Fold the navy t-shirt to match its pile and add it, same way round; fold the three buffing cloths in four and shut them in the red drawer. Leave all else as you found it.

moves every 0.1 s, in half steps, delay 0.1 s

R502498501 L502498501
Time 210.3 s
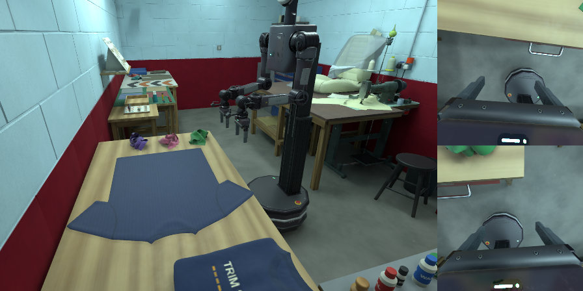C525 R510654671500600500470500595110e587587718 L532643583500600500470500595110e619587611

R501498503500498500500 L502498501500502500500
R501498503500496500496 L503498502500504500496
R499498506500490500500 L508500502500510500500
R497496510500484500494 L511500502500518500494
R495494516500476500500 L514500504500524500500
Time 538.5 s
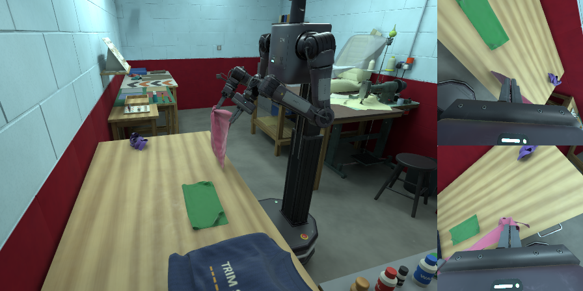C525 R498598582448583478508530595002e573584659 L514598526443582493424451542002e616587516

R510530503498508492500 L510532503502500492500e511494481
R492528498497508494500 L490528497503500495500e490496476
R476526494497508494500 L474524493502498497500
R463524489496508495500 L463522489502498497500
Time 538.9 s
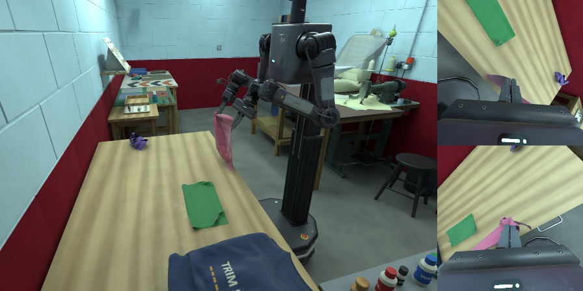C525 R498604582451585480515531594002e573583662 L514604525447585494421454541002e618585509

R457522487497508496500 L458522488504498497500
R457520490497506496500 L458522488503498499500
R461520488496506495500 L461522488501498498500
R465522490497508498500 L466522488501496498500
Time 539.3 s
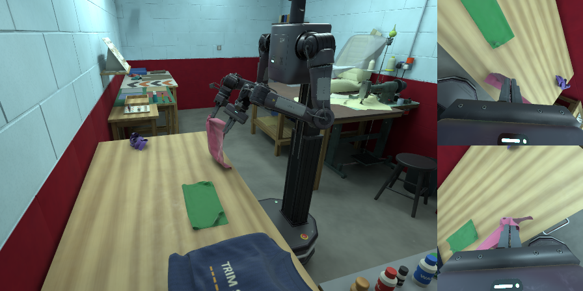C525 R488610579454586480521532592002e569585655 L505610523449586494420455539002e611585505

R465524492497508498500 L465524492504496497500
R467526493497506496500 L468526491
R468524491497506496500 L468524491503498499500e470490472
R467524489497506496500 L469524490503496499500
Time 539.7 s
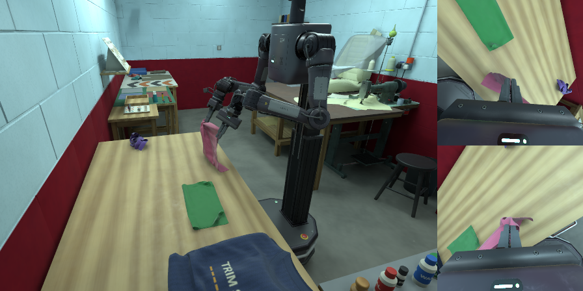C525 R480616577455587481527534590002e564585652 L497616520451587495418456536002e604584500

R467526489497506496500 L469526490504496497500
R468526491497506496500 L468526491
R470526492497506496500 L469526494502498497500
R472528493498506495500 L472528493503496495500
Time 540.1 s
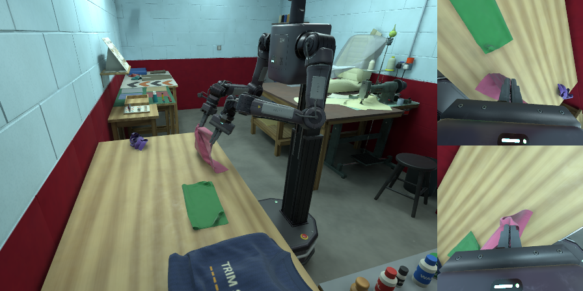C525 R473622574457588482532534588002e558585648 L489622518452588496417456534002e598582496

R472530493499506493500 L472528493504496493500
R473530492499506493500 L473530492504496493500
R474530493499506493500 L473530492504498493500
R474530493499506493500 L473530492504498493500
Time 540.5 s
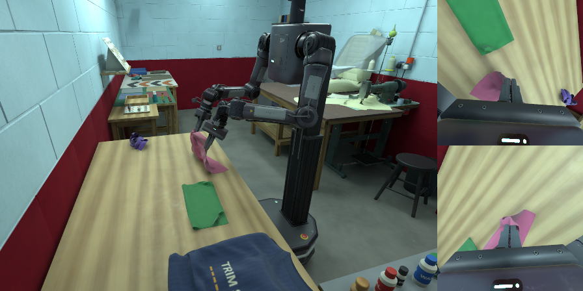C525 R466629572461591483538532587002e553585643 L482629516457590497413460530002e591582498

R472528493500506491500 L474530493504496493500
R472528493500504491500 L474530493504496493500
R473530492501502489500e459484470 L473528492505496491500
R474530493503500490500e457482469 L473528492503496490500
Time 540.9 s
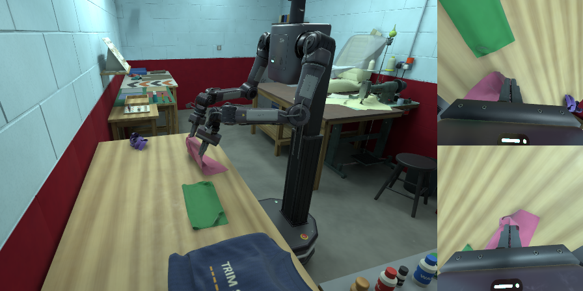C525 R460636571467593485543529585002e548584636 L476636514463593499411464527002e583581500

R476526494503500490500 L476526494503498490500
R480522496502500492500 L482522495504498493500
R486514497503500495500 L488514498503498495500
R494508499 L493508496500498496500
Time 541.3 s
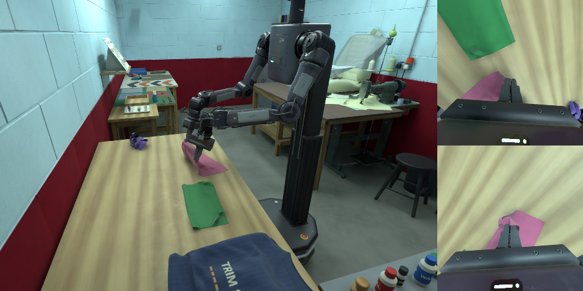C525 R454642569474596487545524586002e540580630 L470642513469595501408469524002e574578503

R498504499501500498500 L497502498
L502500501501500498500
hold
L502498501
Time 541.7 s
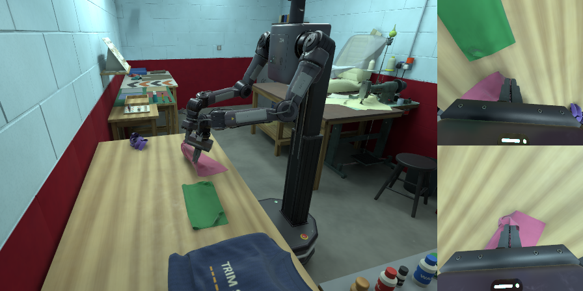C525 R453643569475596487545523586002e538579629 L469643512471596502407471524002e571577503

hold
hold
hold
R500498504 L501498503
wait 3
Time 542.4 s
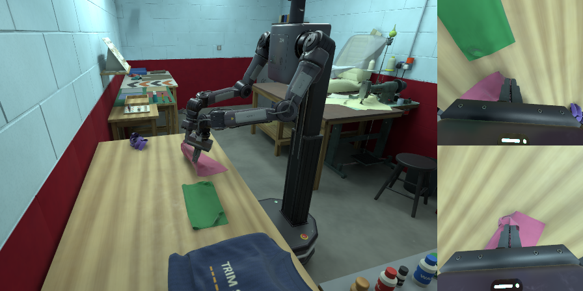C525 R453643569475596487545523586002e538579629 L469643513471596502407471524002e571576504

R499496497500498500500 L504496500500498500500
R495496493498496499500 L507494499500496500500
R489494487498492499500 L511494497498492499500
R482492483498488499500 L516494495496488500500
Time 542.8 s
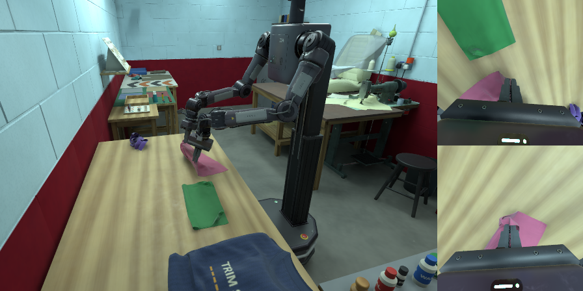C525 R452643568476596486543524587002e537579628 L470642513471596501407471522002e571577504

R478488478498486499500 L518492496496488500500
R479488477498486499500 L517490498497488498500e505502496
R479488477500486500500 L515492497497488498500
R478490478498484499500 L516492495497488498500
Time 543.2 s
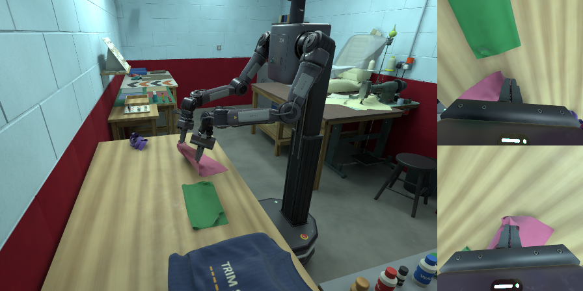C525 R446641563478596483534524591002e531574623 L473641512471596495405472514002e574578503

R479490479498484499500 L518492496498488499500
R481490480498488499500 L515490497497488501500
R486490488499490502500 L513494498497490501500
R492492493499494502500 L508496498498494499500
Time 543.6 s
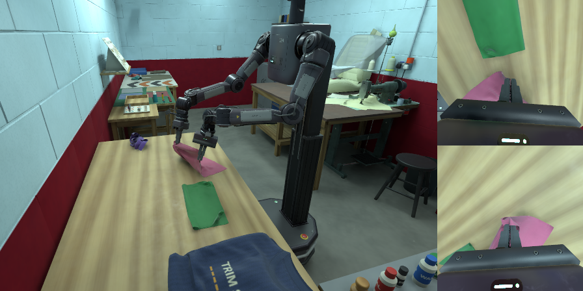C525 R441639558481596479524525594002e524568618 L476639511472596491404473506002e577580503

hold
L503498502
hold
R503498502
R503498502500498500500
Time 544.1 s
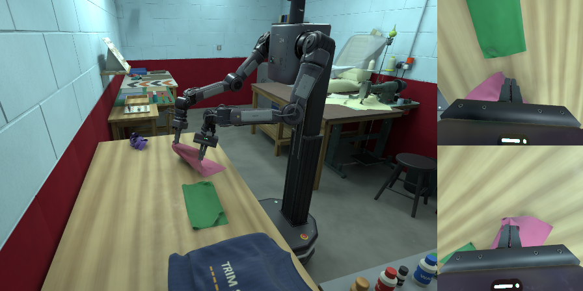C525 R440639557481596479522525594002e523566617 L476639511473596490404473505002e578580504

R507498504 L506498501
R512498507501496498500 L511498504500498500500
R524500514501494498500 L518500508498498499500
R532500520503492499500 L524500514499496497500
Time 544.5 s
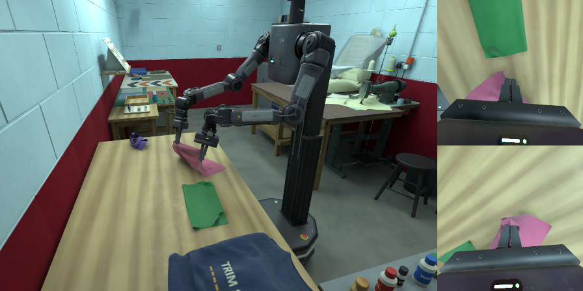C525 R442639558482596479520525595002e523567618 L478639511473596490404473504002e579580504

R540506527504488497500 L530502519499496497500
R545508530505486496500e512512520 L537504523499496497500
R548512533505484496500e512512520 L537506525499496497500
R545514534505484496500e515514518 L534508526500496496500
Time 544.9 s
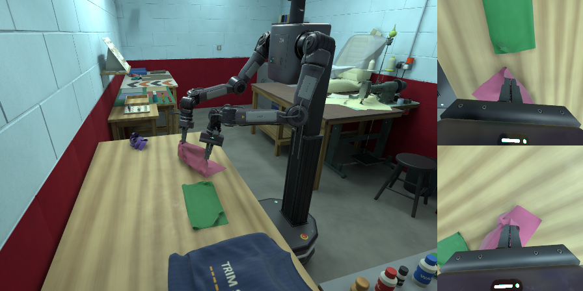C525 R451640564486597480512522597002e528572623 L485640515475596488403475501002e584582505

R543518533506486494500 L533510527500496496500
R541518534507490495500 L529512530
R539524537509494496500 L525514532502502497500
R535528540511496497500 L524516534502504497500
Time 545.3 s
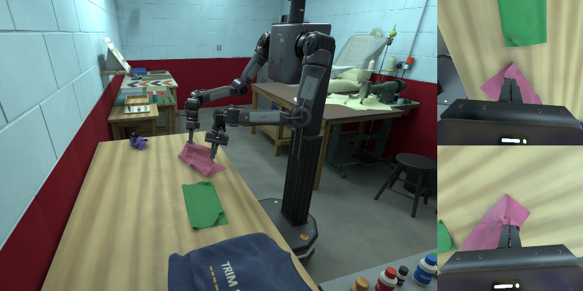C525 R459645571491598484503517599002e533576627 L491643521478597488403478500002e588584506

R533532539513496498500 L524518536502504497500
R531534538513496498500 L522518535502504497500
R529534534512494495500 L520518534502504497500
R526534531508494493500 L522520530502504497500
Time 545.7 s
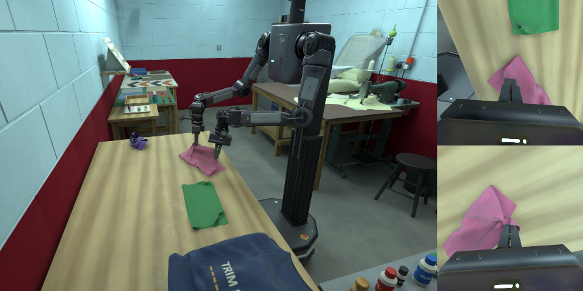C525 R466652580494599492501508600002e537579632 L495647529480598490402480503002e590585508

R522532526507494495500 L519518524
R516526520506494497500 L516516520503502499500
R511518513504496497500 L511512513503502499500
R508510507 L508506507501502498500
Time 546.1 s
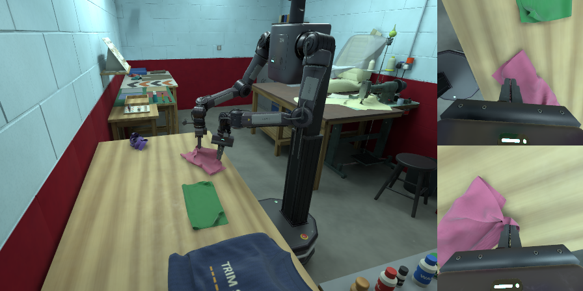C525 R470659585498600497496503600002e538579634 L499651534481598492402482505002e591585508

R505504503
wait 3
R502498501500500500536
hold
hold
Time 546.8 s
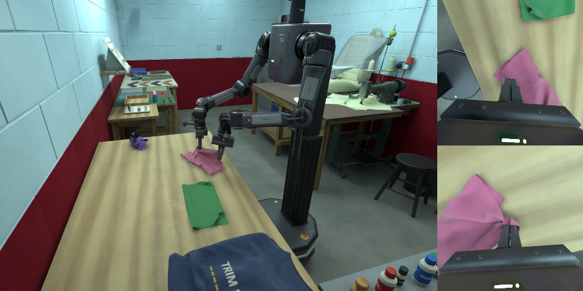C525 R471660585498600497496503600002e538579634 L499652535482598492402482505002e591585509

hold
hold
R503496499
R502490501
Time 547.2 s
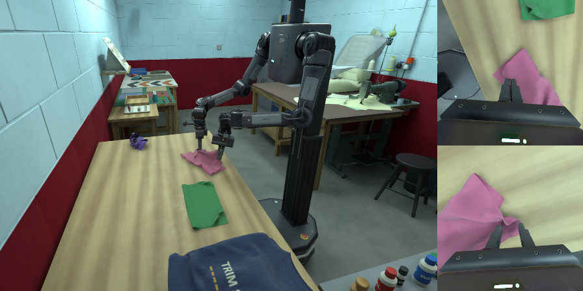C525 R471660585498600497496503600038e538579634 L499652535482598492402482505002e591585509

R502486505
R502484505
R502482505
R500476504
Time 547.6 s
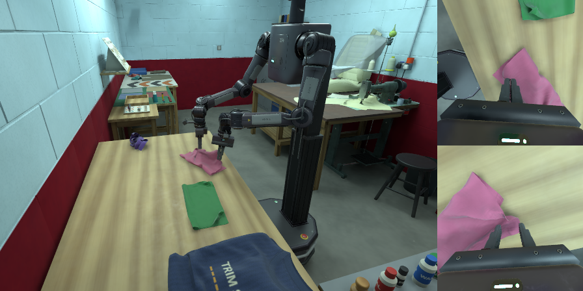C525 R471658586498600497496503600038e538580635 L499652535482598492402482505002e591585509

R501474503
R503472504
R503472504
R501482503
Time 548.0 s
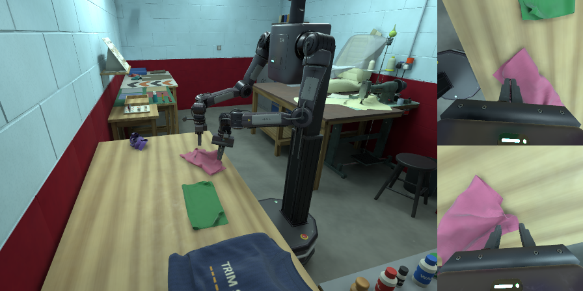C525 R470653587498600497496503600038e540580634 L499652535482598492402482505002e591585509

hold
hold
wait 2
R503498499
R504498497
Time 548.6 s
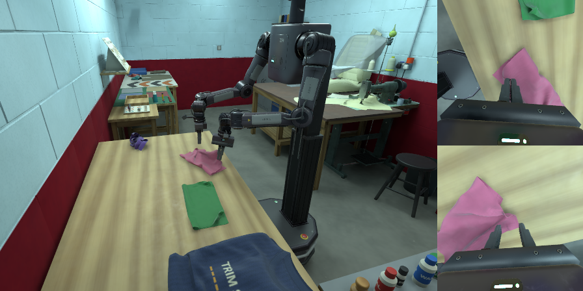C525 R470651587498600497496503600038e540580633 L499652535482598492402482505002e591585509

hold
hold
hold
R506504501502502501496
R509510500502504501500
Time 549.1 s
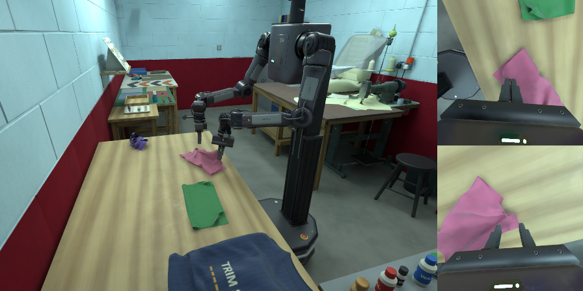C525 R470651587498600497496502600038e540580633 L499652535482598492402482505002e591585509

R513520501501508498500
R515528502502512497500
R514532499504514497500
R512528500503514499500
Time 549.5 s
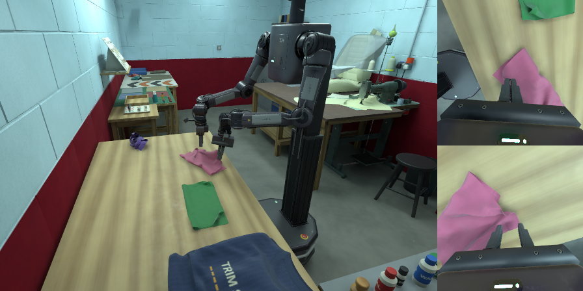C525 R473656587500600499503501600034e541581634 L499652535482598492402482505002e591585509

R507526499
R504522500500504500500
R503518499
R503516499500502500500
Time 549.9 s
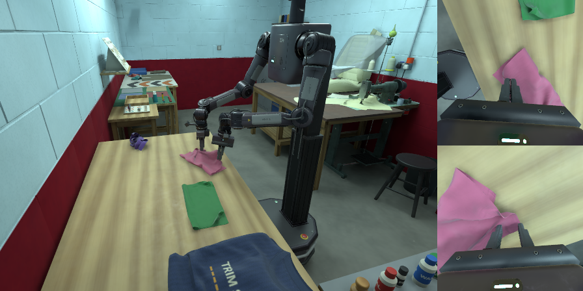C525 R474662587500600500509500600034e541581634 L499652535482598492402482505002e591585509

R502512501
R503506499
hold
hold
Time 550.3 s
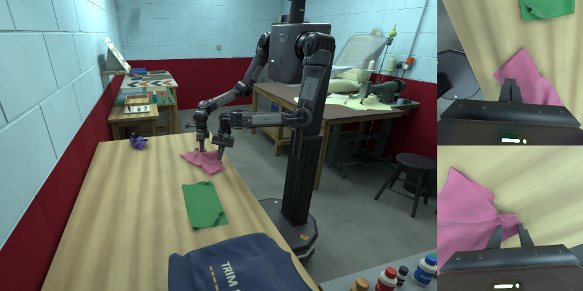C525 R474665587500600500510500600034e540580634 L499652535482598492402482505002e591585509

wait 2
R502502501
R502504501
R502504501
R502504501
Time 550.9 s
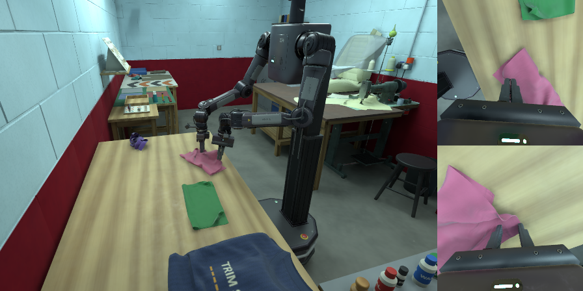C525 R474665587500600500510500600034e540580634 L499652535482598492402482505002e591585509

hold
hold
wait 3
R502504501500502500490
hold
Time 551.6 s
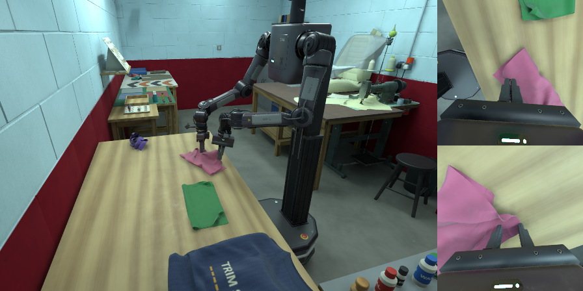C525 R474665587500600500510500600034e539580634 L499652535482598492402482505002e591585509

hold
hold
hold
hold
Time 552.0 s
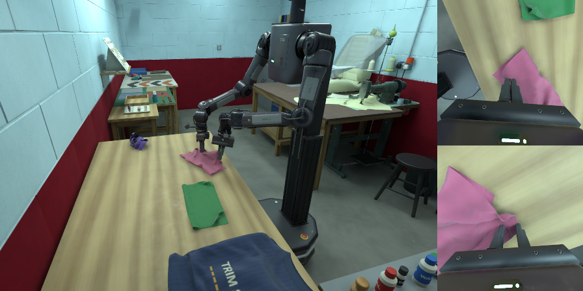C525 R474665587500600500510500599024e539580634 L499652535482598492402482505002e591585509

R504504500500500500490
hold
R503504502500500500497
hold
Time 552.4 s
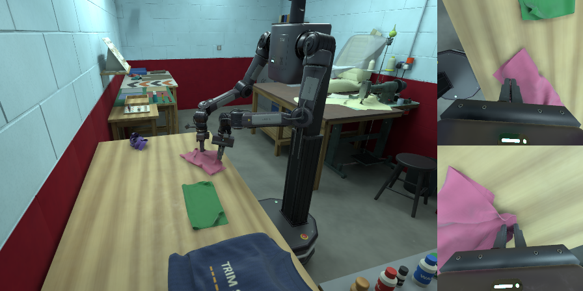C525 R474665586500600500510500599014e539580634 L499652535482598492402482505002e591585509

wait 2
R502500501
R503500504500500500494
R503502504500500500494
hold
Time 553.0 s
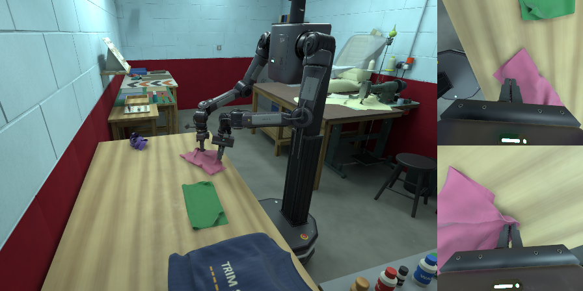C525 R474665586500600500510500599003e539580634 L499652535482598492402482505002e591585509

R503502502
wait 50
R502498501
hold
hold
hold
R502498501500500500495
hold
hold
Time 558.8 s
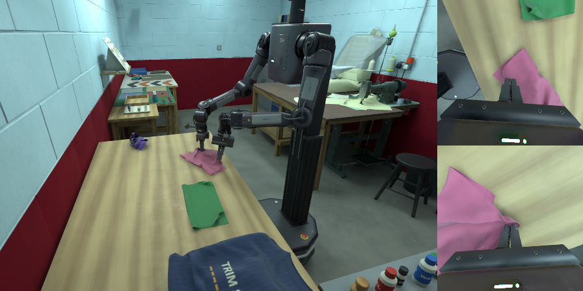C525 R474665586500600500510500599003e539580634 L499652535482598492402482505002e591585509

hold
R502498501500500500512
hold
hold
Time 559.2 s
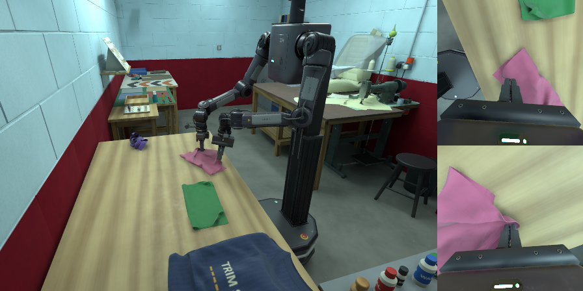C525 R474665586501600500510500599002e539580634 L499652535482598492402482505002e591585509

hold
R503498499500500500493
R503498499500500500493
R503498499500500500493
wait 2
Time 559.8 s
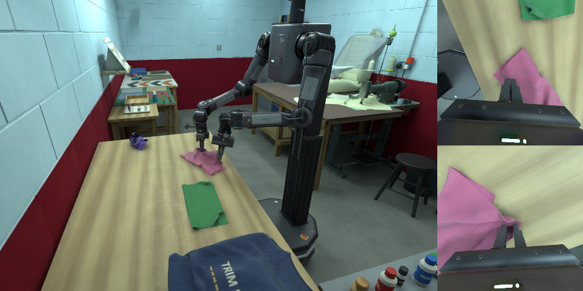C525 R474665586501600500510500599013e539580633 L499652535482598492402482505002e591585509

hold
R502500501499500502495
hold
hold
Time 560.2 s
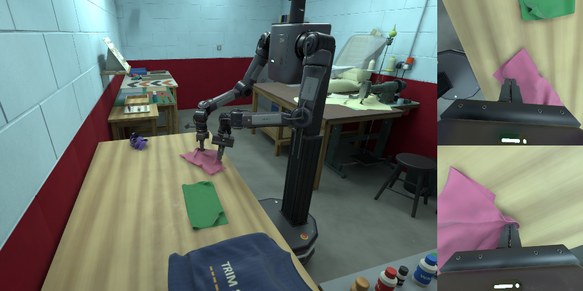C525 R474665586500600500510500599002e540580634 L499652535482598492402482505002e591585509

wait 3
R499498502
R497496501501500503500
R490488497498498503500 L501494498
R484478491495498504500 L501490498499500502500
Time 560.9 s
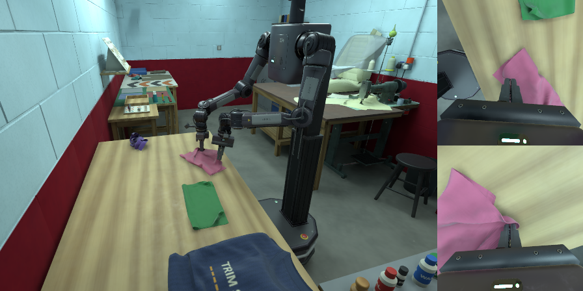C525 R473665586499600500510500600002e540580634 L499652535482598492402482505002e591585509

R476468485493498508500 L499486497
R472462480493496508500 L497484494497500501500
R470458476493496508500 L493482492
R467456473491496509500 L492480489499500502500
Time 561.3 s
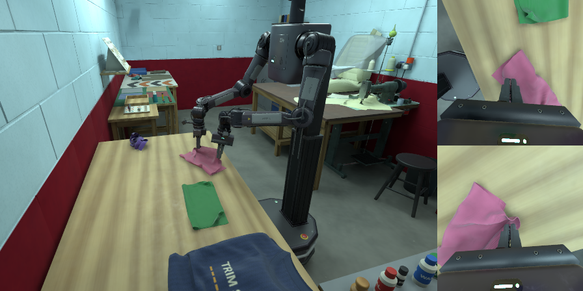C525 R467657583494600495507506600002e538580634 L498649534481598491402481506002e591585509

R466454470489496508500 L491476488498500503500
R464450466488498509500 L490472485495498504500
R463446459486502508500 L488464477494496506500
R462442454484502507500 L484460471494496506500
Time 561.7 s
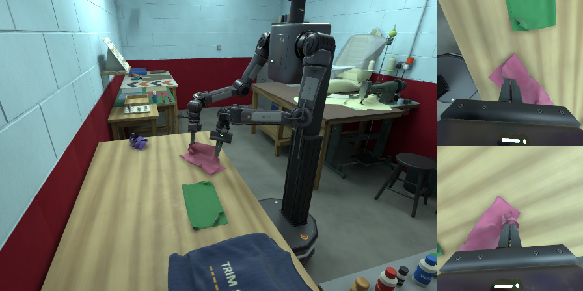C525 R459648576488598487505514599002e536578631 L496643530478597489402479505002e591585508

R461444451484502507500 L482460467494498506500
R463452452483502509500 L481466464493498505500
R463466455484502507500 L480476466495496504500
R467480461487504507500 L479486468495496504500
